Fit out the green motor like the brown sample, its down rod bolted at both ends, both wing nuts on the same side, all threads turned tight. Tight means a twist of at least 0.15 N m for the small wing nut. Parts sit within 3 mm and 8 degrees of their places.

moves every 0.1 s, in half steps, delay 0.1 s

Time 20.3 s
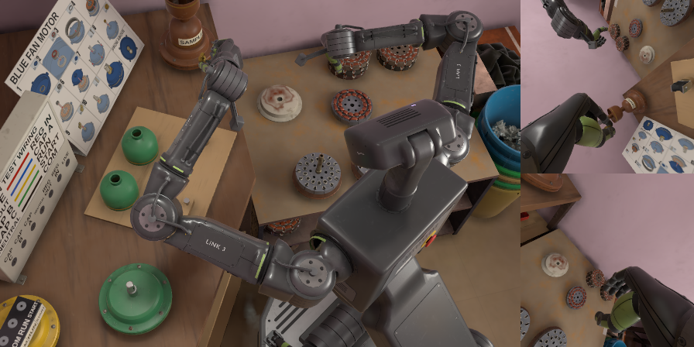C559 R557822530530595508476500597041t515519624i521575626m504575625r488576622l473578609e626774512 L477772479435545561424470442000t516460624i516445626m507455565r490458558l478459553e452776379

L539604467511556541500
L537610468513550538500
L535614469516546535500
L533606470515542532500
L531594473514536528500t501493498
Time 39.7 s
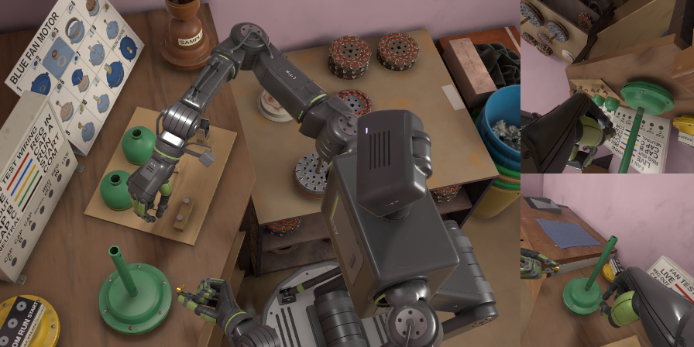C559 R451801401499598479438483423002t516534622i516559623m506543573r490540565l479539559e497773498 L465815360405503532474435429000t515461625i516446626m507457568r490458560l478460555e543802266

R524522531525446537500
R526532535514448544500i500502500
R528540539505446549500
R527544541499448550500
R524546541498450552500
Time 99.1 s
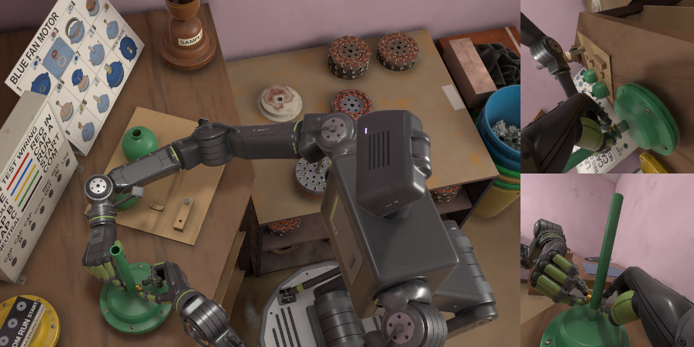C559 R431829371541567438480440423002t516534624i516557626m506545562r490543556l478541551e479813455 L442829370408539502482463409004t516467624i516440625m506456574r490460566l479461560e525829299

L502506501397530542500
L502504497398538540500
L502502494399546536500e473448492
L502500494398546527500t497498499
L501496496394544519500t496498499
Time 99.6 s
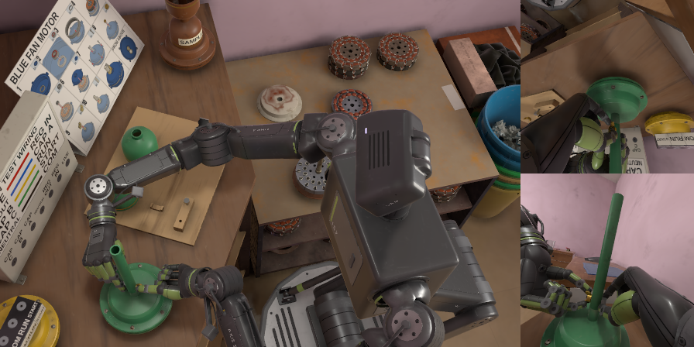C559 R431829370541567438480440423002t515533624i516557626m506545562r490543556l478541551e479813455 L442830370401506513492401485005t517468625i516440625m506456574r490460566l479461560e516814297

L501494496392540512500
L501492496389536510500t496499500
L501494498386526510500t496499500
L503494500385516515500
Rt503512496 L503494502384508516500
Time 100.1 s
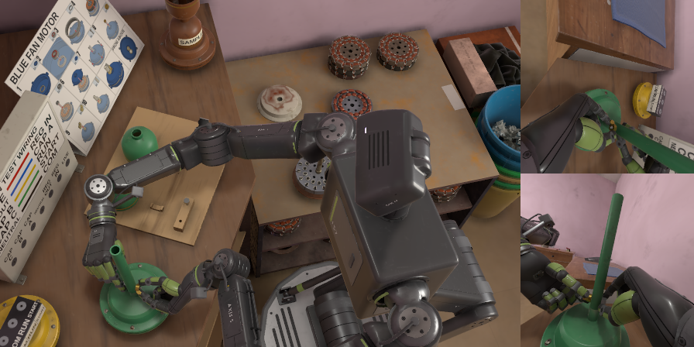C559 R431829371541567438480440423002t515533624i516557626m506545562r490543556l478541551e479813455 L441829370407520531513439578004t515467624i516439625m506456574r490460566l479461560e504794307

L505496504385504517500i500501500
L505496504397502516500e483498571
L503496502411500514500i500502500e494526551
L505498504423500511500t498500500e491488561
L509498502451500508500i500504499e489450570
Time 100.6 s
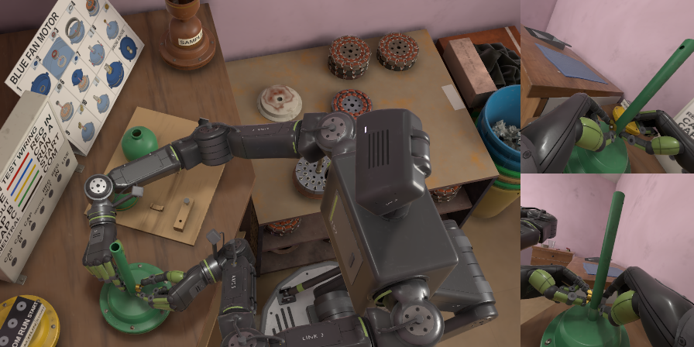C559 R431829370541567438480440423003t516533624i516557626m506545562r490543556l478541551e479813455 L442829370404527511519530593005t515467625i515438626m506456574r490460566l479461560e500790326

L512496497488498503500e494452544
L516496495542498495500t497499499e503506467
L519498492589500486500i501504499e511536410
L511500489612498483500t501500500e520540399
L503500492615496483500i500499500e528544405
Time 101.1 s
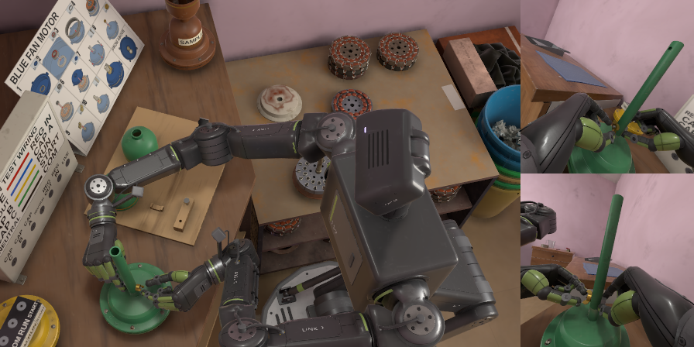C559 R431829370541567438480440423003t516533624i516557626m506545562r490543556l478541551e479813455 L445829369405527518519501598002t513466624i516442625m506456574r490460566l479461560e501790317

L501502496615494483500t502500500
L501500498613492484500
L503500500611482487500t501500500
L503502502610472489500
L504504505610466489500
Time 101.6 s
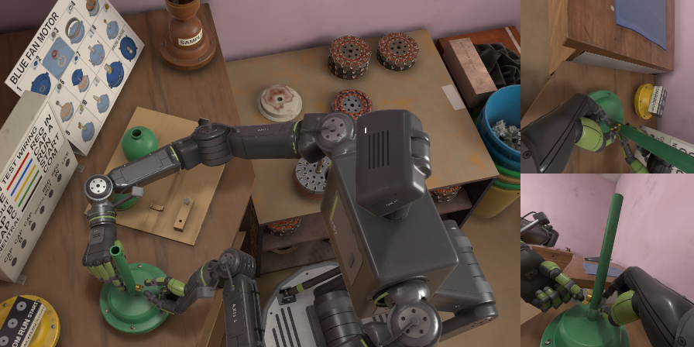C559 R431829370541567438480440423003t516533624i516557626m506545562r490543556l478541551e479813455 L445829369405512529503411546003t515466624i516440625m506456574r490460566l479461560e512806298

L504502505603464488500
L503500502565476492500
L503500500522492497500
hold
L501498498
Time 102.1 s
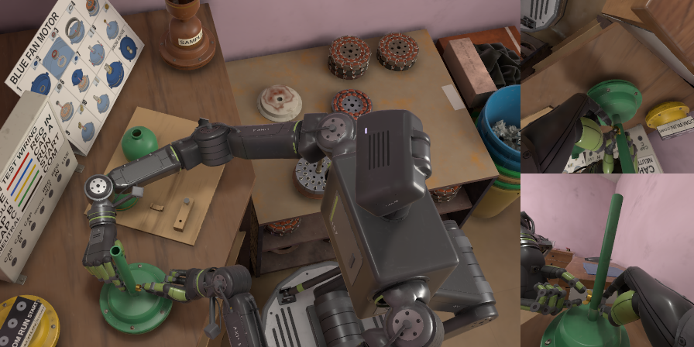C559 R431829370541567438480440423003t516533624i516557626m506545562r490543556l478541551e479813455 L445830370401506514492401486003t515467624i516440625m506456574r490460566l479461560e518816296

hold
hold
L503496500541484486500
L500492500583466471500
L500490500599462460500e531554509
L500488503600466456500
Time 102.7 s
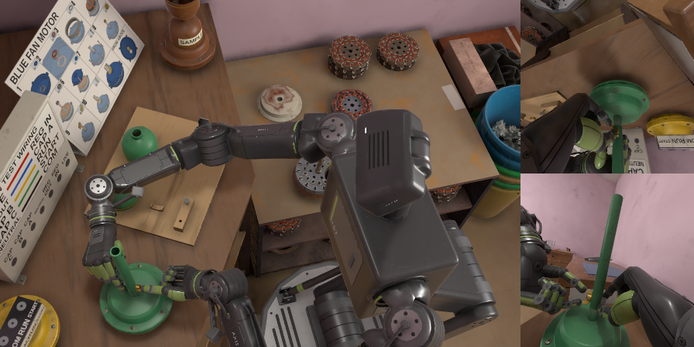C559 R431829370541567438480440423003t516533624i516557626m506545562r490543556l478541551e479813455 L444829369402518503484417447003t515467624i516440625m506456574r490460566l479461560e522824297

L500490500601476457500
L498492496598484465500
L491496495560490481500
L486496502518498496500
L488498506484502505500
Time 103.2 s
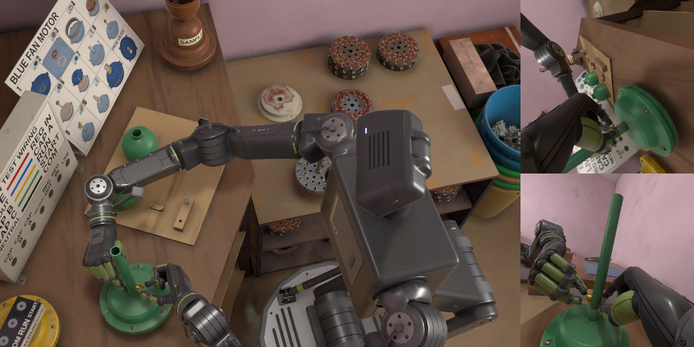C559 R431829370541567438480440423003t516533624i516557626m506545562r490543556l478541551e479813455 L443828369411544511480483403004t515467624i516440625m506456574r490460566l479461560e529833297

L494498505463504509500
L499500504449506516500
L502502501444510523500t498499500
L503502500442514526500
L504504498441518527500t496497499e483478499
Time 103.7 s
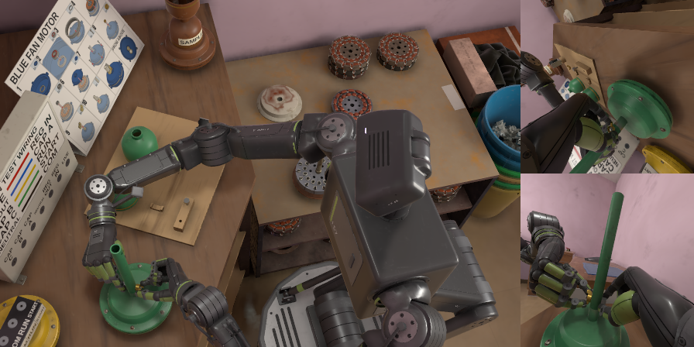C559 R431829370541567438480440423003t516533624i516557626m506545562r490543556l478541551e479813455 L441829370406533501480445419006t518469625i515439625m506456574r490460566l479461560e522825298

L502504497441520527500t495496499
L501504496442520526500t494496499
L502502494443524524500t493496499
L501502493446524521500t492496498
L501502496467514513500i500502500
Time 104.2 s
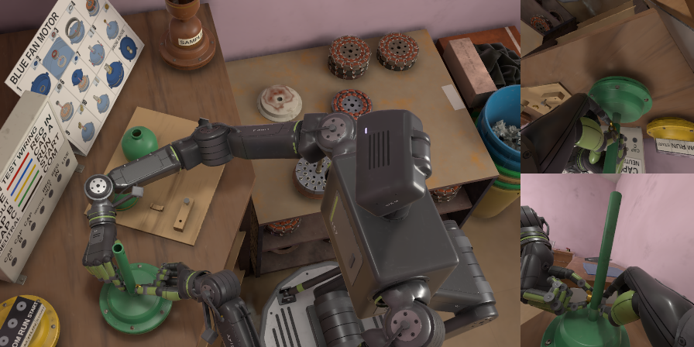C559 R431828371541567438480440423003t516533624i516557626m506545562r490543556l478541551e479813455 L441829370401510509487407464006t519468625i515438626m506456574r490460566l479461560e519818296

L501500498489504504500t491495498
L501498498t491495498i501503499
R503498500 Lt490495498
Lt490495498i500504499
hold
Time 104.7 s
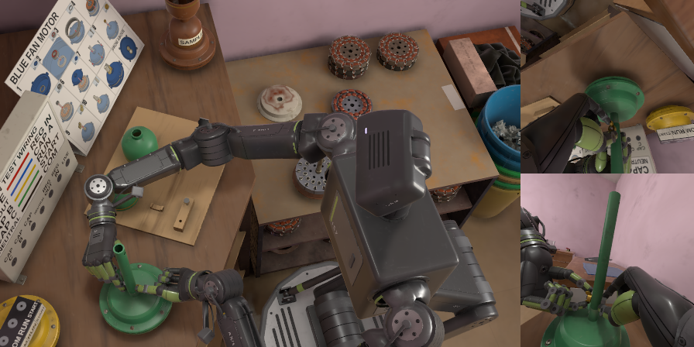C559 R431828370541567438480440423003t516533624i516557626m506545562r490543556l478541551e479813455 L441829369401507512490404474006t517468625i515438626m506456574r490460566l479461560e518817296

L503498500503498500500t490494498
L502496501520492490500i501505499
L502496504541482483500t490494497
L502494504548478481500i501505499
L502494504546480483500i501505499
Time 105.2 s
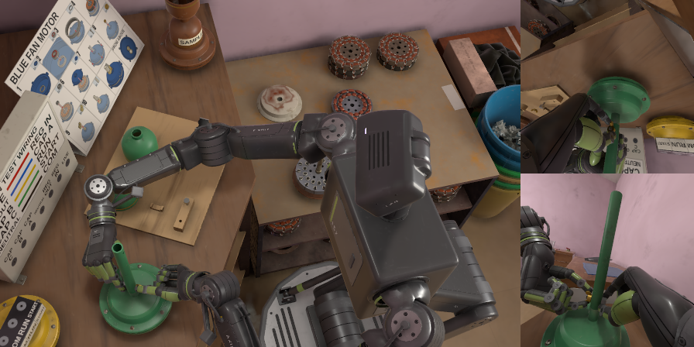C559 R431829370541567438480440423003t515533624i516557626m506545562r490543556l478541551e479813455 L441829369401517504484416449004t512467624i515439626m506456574r490460566l479461560e520821297

L502494504529488489500
L506496502510496497500t496495499
L514496501t497495499
L527496498t499495499
L542496495t500495499i500503499
